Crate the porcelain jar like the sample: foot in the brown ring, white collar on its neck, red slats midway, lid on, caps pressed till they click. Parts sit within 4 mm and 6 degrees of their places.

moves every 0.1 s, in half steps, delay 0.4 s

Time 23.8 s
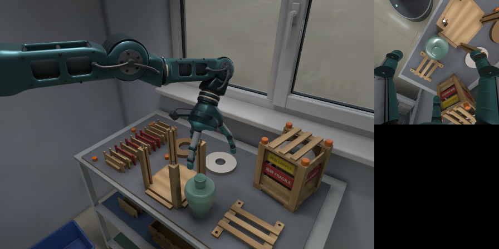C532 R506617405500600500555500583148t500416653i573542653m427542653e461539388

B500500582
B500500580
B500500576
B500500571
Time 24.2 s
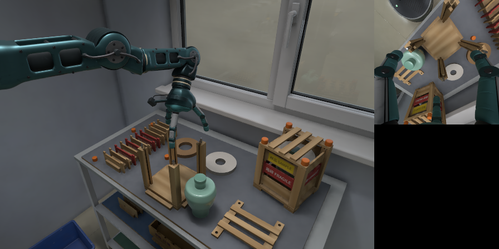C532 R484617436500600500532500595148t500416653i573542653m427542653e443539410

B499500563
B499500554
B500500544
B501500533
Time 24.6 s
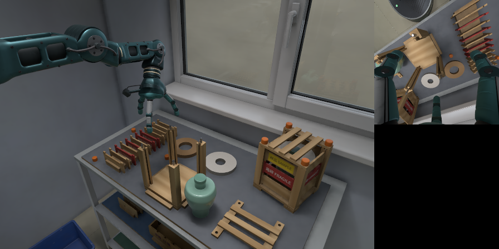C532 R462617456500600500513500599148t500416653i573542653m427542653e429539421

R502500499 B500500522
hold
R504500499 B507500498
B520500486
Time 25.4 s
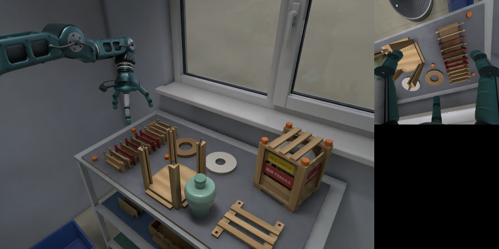C532 R441616470500600501497499600148t500416653i573542653m427542653e412539433

R502502501 B562498459
B557498462
B549498467
B537499476
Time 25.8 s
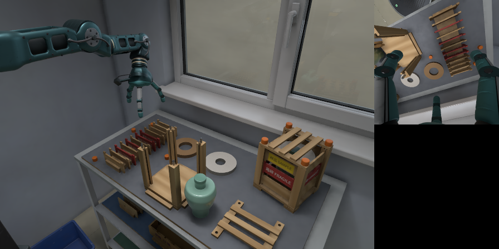C532 R453617483500600500506500600148t500416653i573542653m427542653e418539445

B522499487
R497496497
hold
hold
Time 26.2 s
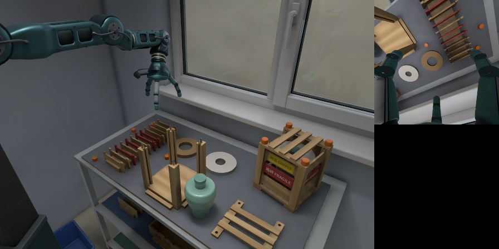C532 R468617497500600500516500599148t500416653i573542653m427542653e431539463

hold
hold
hold
hold
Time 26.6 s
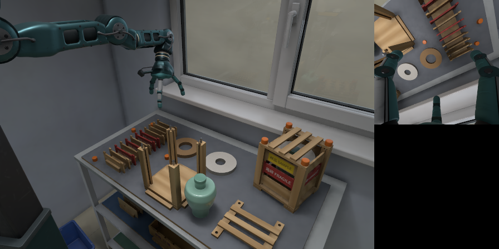C532 R470617499500600500517500598148t500416653i573542653m427542653e434540468

hold
hold
hold
hold
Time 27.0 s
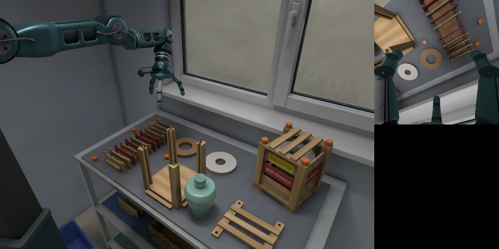C532 R470617499500600500517500598148t500416653i573542653m427542653e434539467

R501502502
R505504504501504496500
R512506503502508492500
R517508505505512489500
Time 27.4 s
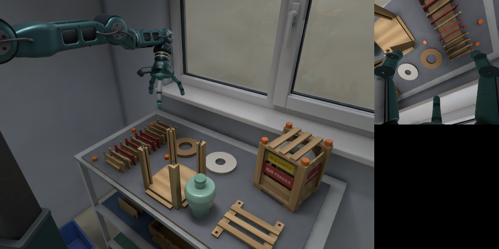C532 R470617499500600500517500598148t500416653i573542653m427542653e434539467

R523514507506516485500
R531516509509522482500
R538520511511528478500
R543522510512532474500
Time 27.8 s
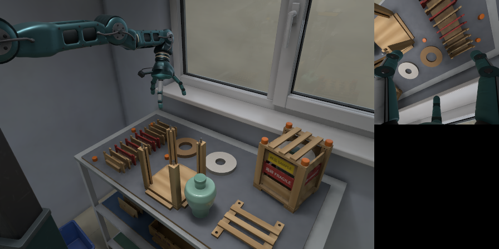C532 R472618500503600501521498598148t500416653i573542653m427542653e434540467

R547524510514538473500
R550522506517542472500e503518488
R553520505519548470500
R554518501520552468500
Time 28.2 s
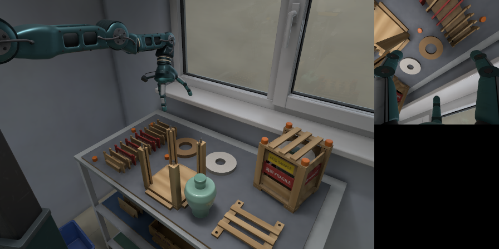C532 R479621502518598506536488592148t500416653i573542653m427542653e434543466

R553520497522558469500
R552520492524564469500
R548520487527568472500
R541520481528570475500
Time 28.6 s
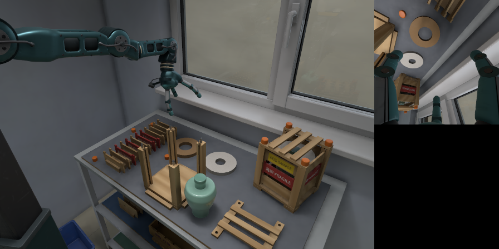C532 R490626503540591508559468574148t500416653i573542653m427542653e435549464

R535522475530574477500
R529524471531578480500
R521526471532580482500
R509530469533580487500
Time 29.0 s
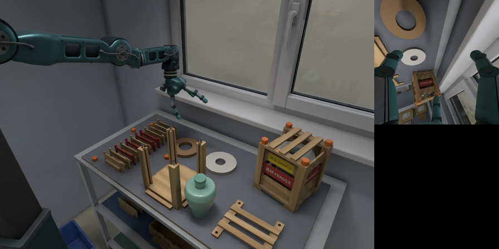C532 R501629500560580499575444534148t500416653i573542653m427542653e436555461

R500532471534580491500
R493534473537580494500
R487536480538580499500
R482540484537578502500
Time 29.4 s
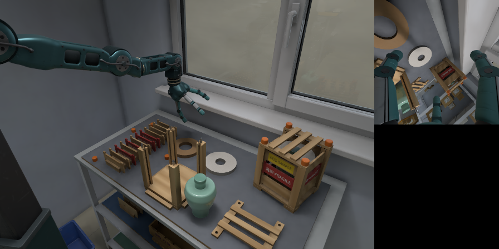C532 R506634494565574480570432478148t500416653i573542653m427542653e436563457

R479536492536574504500
R476536497538570507500
R474532503537566509500
R474530509536562511500
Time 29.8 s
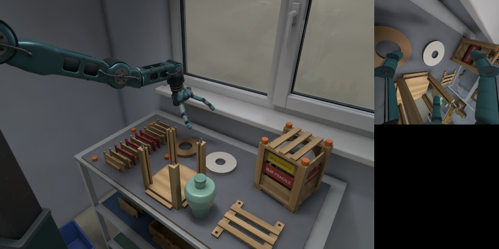C532 R503643488548581465535446424148t500416653i573542653m427542653e435572451

R475526514536558513500
R477520516534552512500
R480516517530546513500
R482514518528540512500
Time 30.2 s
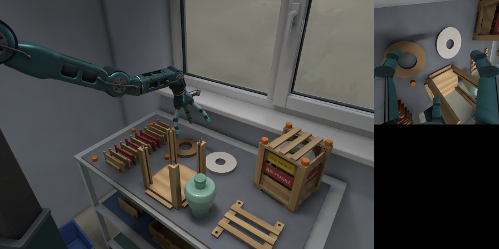C532 R498649488528591468500467406148t500416653i573542653m427542653e433577448

R486508519526534512500
R489506516522530511500
R494504515517524507500
R493504510513518506500
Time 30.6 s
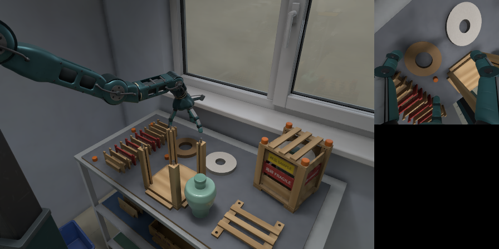C532 R493653492510598483467488406148t500416653i573542653m427542653e432583444

R493502508509510505500
R497500503506506502500
hold
R500500500500500500500
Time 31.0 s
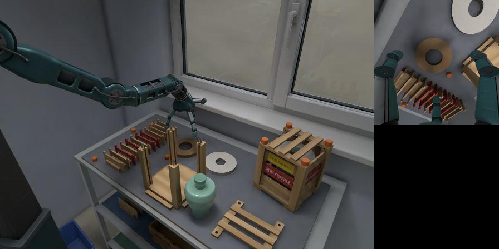C532 R491655496502600497449498414148t500416653i573542653m427542653e431585442

hold
hold
R500502500
R500512500e500512500
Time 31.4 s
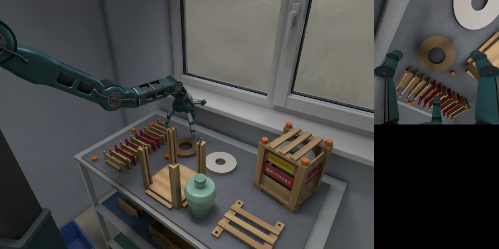C532 R490655497500600500446500416148t500416653i573542653m427542653e430587441

R500528500e500530500
R500546500e500542500
R500554500e501542502
R500552500e501540502
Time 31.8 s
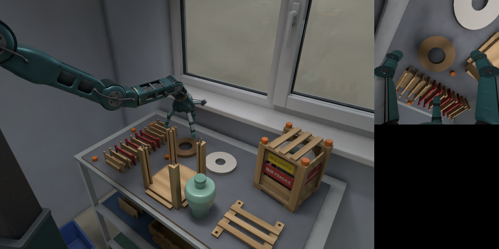C532 R491655497500600500446500416148t500416653i573542653m427542653e430586441

R500544500e500540500
R500538500e500542500
R500538500e500542500
R500536500e498544499
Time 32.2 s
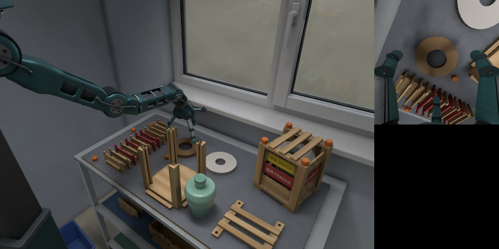C532 R490665497500600500446500416148t500416653i573542653m427542653e430593441

R500522500e496538499
hold
hold
hold
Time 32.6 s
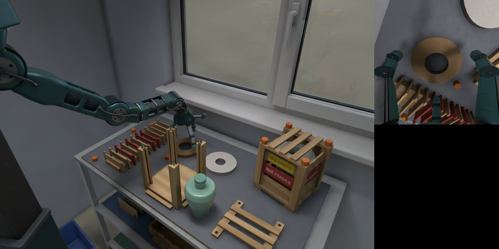C532 R491673497500600500446500416148t500416653i573542653m427542653e430602442

hold
R500502500
R500514500
R499528502
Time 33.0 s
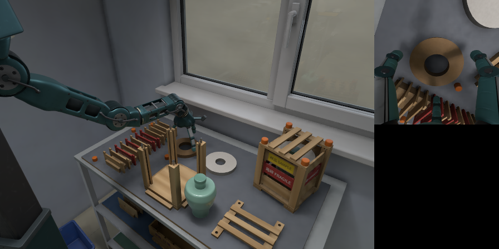C532 R491675497500600500446500416148t500416653i573542653m427542653e430606441

R500534500
R500534500t500503500i498499500m502499500
R500532500t500505500i496498500m504498500
R500526500i496498500m504498500
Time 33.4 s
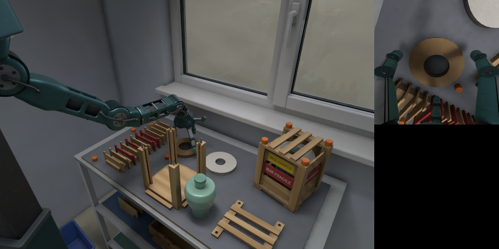C532 R491677497500600500446500416148t500416653i573542653m427542653e430606441

R500516500t500504500i496498500m504498500
Rt500503500i496498500m503498500
Rt500503500i501500500m499500500
Rt500511503i484491504m516491504
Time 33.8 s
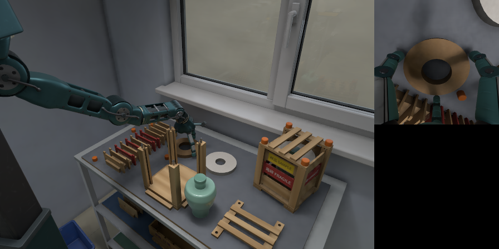C532 R490684497500600500446500416144t500420653i570540653m430540653e433602443

Rt500524504i466480503m534480503
Rt500529503i458476501m542476501
Rt500527503i461478501m538478501
Rt500525503i464480502m535480502
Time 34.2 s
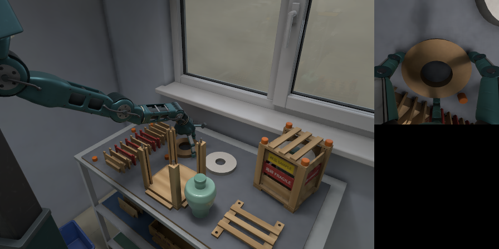C532 R491685497500600500446500416141t500422652i569540652m431540652e434600444

R500500500t500521503i468482503m532482503
R500492500t500520503i470483503m529483503e498492499
R500476500t500518503i472484503m528485503e500476500
R500458500i473485503m526485503e496466499
R498446499t500517502i475486503m525486503e491468495
R496446499t500516502m524487503e491470495
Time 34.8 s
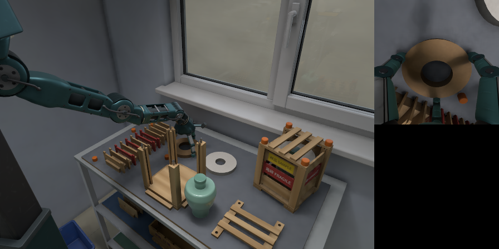C532 R491685497500600500446500416136t500424654i567538653m434538653e434600444

R498450499i476486503e495464496
R500456500t500515502m523487503e500458500
R500460500e501454502
R500462500i477487503m522488503e503452503
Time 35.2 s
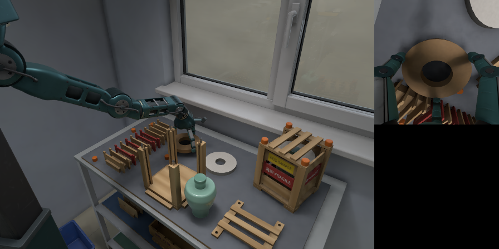C532 R491676497500600500446500416137t500424654i567539653m434538653e433595444

R500468500t500514502m522488503e508442507
R500482500i478488503m522488503e508458507
Rm521488503
hold
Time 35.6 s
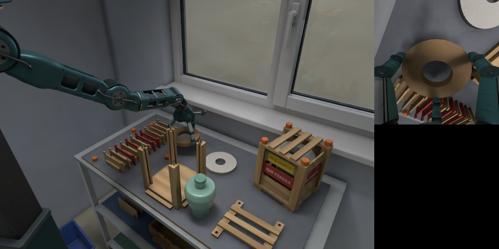C532 R491667497500600500446500416137t500424653i567539653m434538653e433587443

hold
hold
R503486497
R506472493499500502500
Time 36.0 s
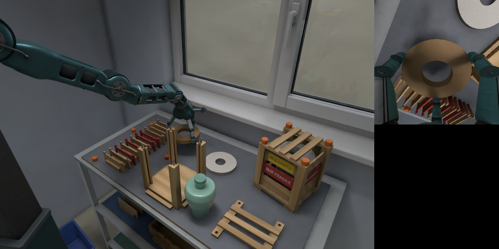C532 R490664497500600500446500416137t500424653i567539653m434538653e434579444

R510450486
R514430479499500502500
R518414466499502502500
R519406456498504501500
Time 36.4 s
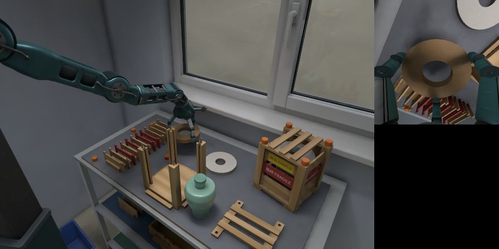C532 R491662497500600500446500416137t500424653i567539653m434538653e433580444

R518404447498506499500
R515406442
R507412433499504502500
R500420427499506502500t500513503i478488504m521489504
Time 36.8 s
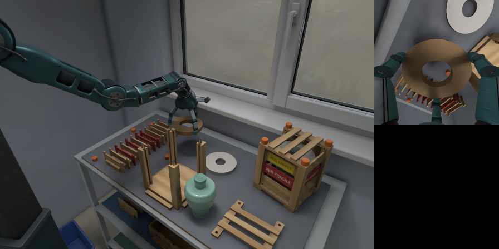C532 R494647491499600500445499416137t500424653i567539653m434538653e432585439

R487436415499506502500i478488504m521489504
R476452405499506502500m521489503
R465472400498506501500t500515502i476487503m523488503
R458486400t500517502i474485503m526487503
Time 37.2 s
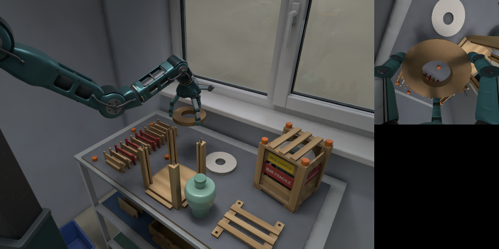C532 R496628479499600500442500418137t500424653i567539653m434538653e432589433

R454500401500504500500i473485503m526486503
R455510405500506500500i473485503m526486503
R460516417i474486503m525487503
R467520434498504501500t500515502i475486503m525487503
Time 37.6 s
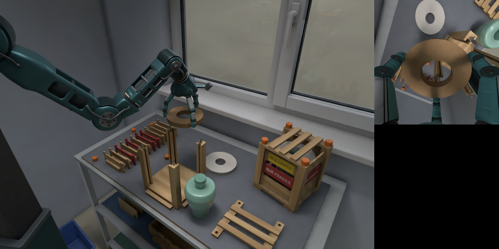C532 R490619457500600500439500421137t500424654i567539653m434538653e428597421

R476522453i475486503m524488503
R482520468500502500500i476487503m524488503
R490512483500502500500m524488503
R497504495t500514502i477487503m523488503
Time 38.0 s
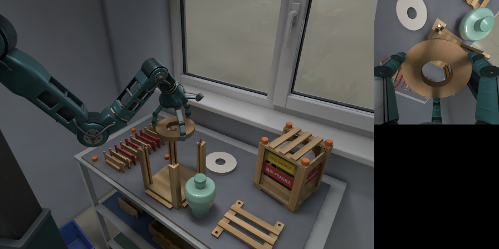C532 R482621441501600500437501423137t500424653i567539653m434538653e421602414

Rm523489503
Ri477488503m523489503
R500504500m522489503
R500520500m522489503
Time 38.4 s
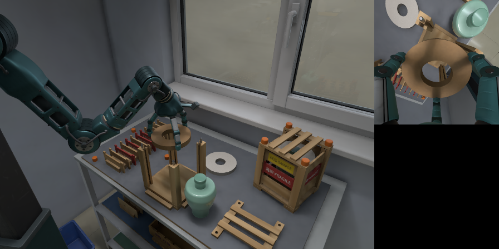C532 R479624435501600500435501424137t500424653i567539653m434538653e416606409

R500540500499498502500m522489503
R500568500m522489503
R500592500m522489503
R500606500m522489503
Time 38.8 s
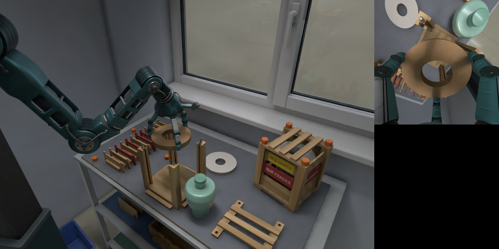C532 R480625435500600500435500424137t500424653i567539653m434538653e416606410

R500606500501500498500m522489503
R500604500m522489503
R500604500i477488503m522489503
R500606500i477488503m522489503
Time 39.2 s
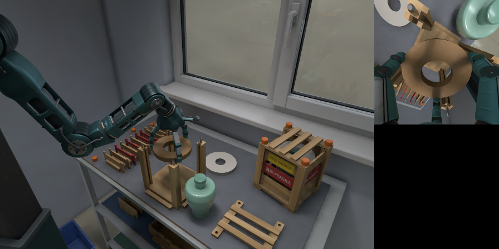C532 R480644435499600500436499423137t500424653i567539653m434538653e409609408

R500602500i477488503m522489503
R500576500i477488503m522489503
R500546500t500510502i483491503m517492503
R500526500t500503501i494497502m506497502
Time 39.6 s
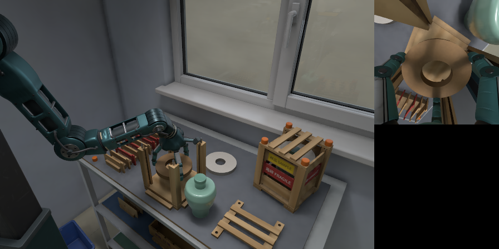C532 R480663435499600500436499423137t500424653i567539653m434538653e405610407

R500516500t500499500i501500500m499500500
R500508500t500499500m499501500
Rt500498500i501501500m499501500
Rt500498500i502501500m499501500
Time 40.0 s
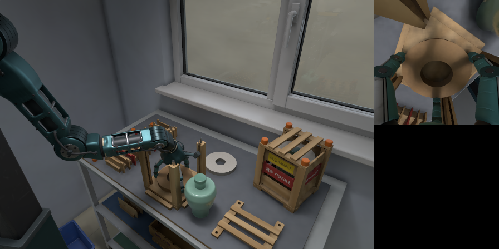C532 R480677435500600500436499423137t500424653i567539653m433538653e405610407

Rt500495500i503502500m497502500
Ri503502500m497502500
hold
R500496500m499501500
R500472500
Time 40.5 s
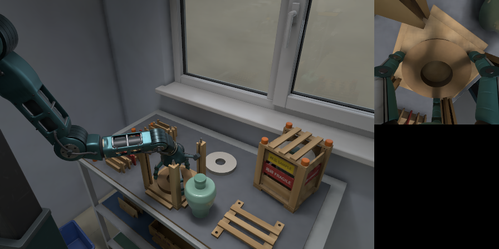C532 R480679435500600500436500423146t500419653i571541653m430540653e405610407

R500442500
R500414500
R499398502498498499500t500502500i498499500m502499500
R507388512493486494500t500508500i493496500m507496500
R515388525486470485500t500511500i490494500m510494500
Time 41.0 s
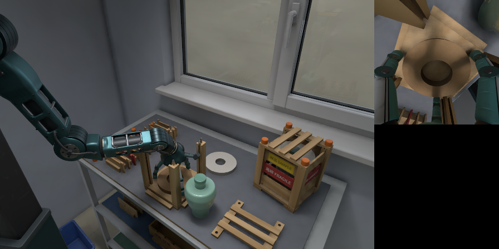C532 R480675435500600500436500423148t500416653i573542653m427542653e404610407

R520394539477450479500t500510499i491495499m509495499
R519402549472434475500t500507499i491495499m509495499
R513414554470426475500t500505500i490494500m509495500
R508424552468424474500t500505500i489494500m510494500
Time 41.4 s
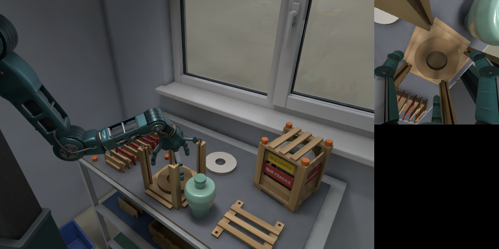C532 R480656436503600498439500421145t500419653i570540653m430540653e405610407

R503438553467424476500t500506500i489494500m511494500
R499448554467424476500t500508500i490494500m510494500
R495460553469426478500t500508500i489494500m510494500
R489472553469426478500t500508500i489494500m510494500
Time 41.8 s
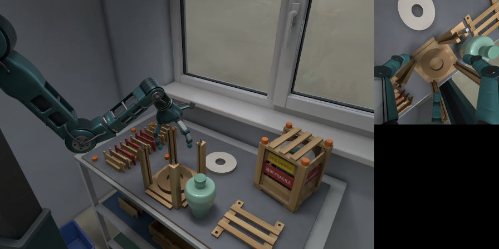C532 R484636445524596486477492403118t500431653i557533652m442533652e411607414

R485484552467424478500t500509500i490494500m510494500
R477494550467424476500t500509500i490494500m510494500
R472504546467424476500t500509500i490494500m510494500
R467512542467426476500t500511500i490494500m511494500
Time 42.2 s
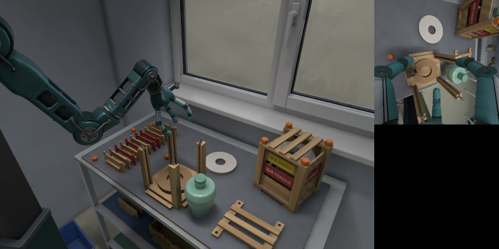C532 R485624456549586484526469409093t500439653i545526652m455526652e413605421

R462520537465426477500t500512500i490494500m511494500
R459524534465426477500t500512500i490494500m511494500
R456530531464424479500t500513500i490494500m511494500
R453534526464424481500t500513500i495497500m505497500
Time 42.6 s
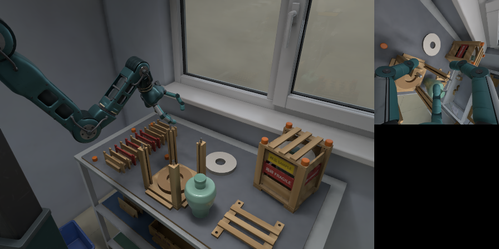C532 R481622466568573498560443444067t500450653i533519652m466519653e409606424

R448538520461426482500t500513500i496497500m505497500
R444542515461426484500t500507499i498499499m502499499
R438546511460424488500t500508496i487493494m513493494
R436548506459424492500t500502500i499499500m501499500
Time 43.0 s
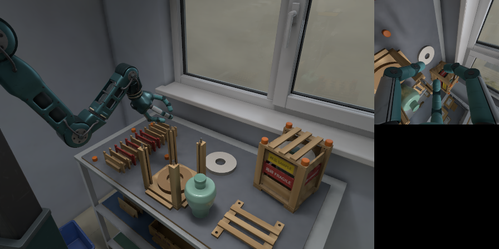C532 R471628475574563523564423502035t500468653i519511653m480511653e398610420

R433548501457426496500t500503500i497498499m504498499
R430550496457426498500t500510496i490494494m511494494
R427550493459426498500t500500501i503502502m497502502
R426548491459424498500t500499502i506503503m494504503
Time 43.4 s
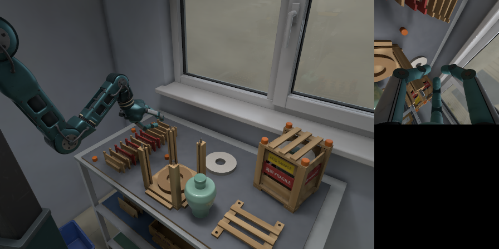C532 R461635478565564541544424548021t500478651i515509651m485509651e393612416

R427546487459424498500
R429544487461424499500
R431542486461424499500
R431538486461424497500
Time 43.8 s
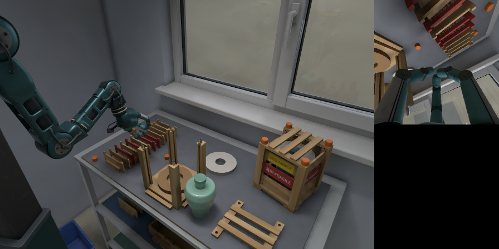C532 R446646478543576549506444582005t500485649i508505648m493504648e387613412

R436538485461424497500
R437536486463422499500
R443534488463422499500
R450532487463424498500
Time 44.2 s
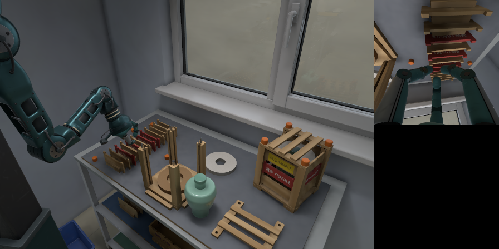C532 R430656475518589541458469585020t500481653i516509652m484509653e384614408

R457530490466430496500
R467524492470440497500
R482514497482464499500
hold
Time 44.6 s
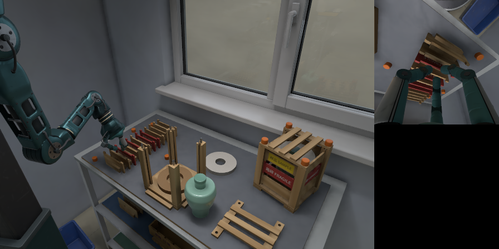C532 R417663471502598521417490555021t500481653i516509652m484509653e382614406

R500500500500498500500
hold
R500502500
R498514499
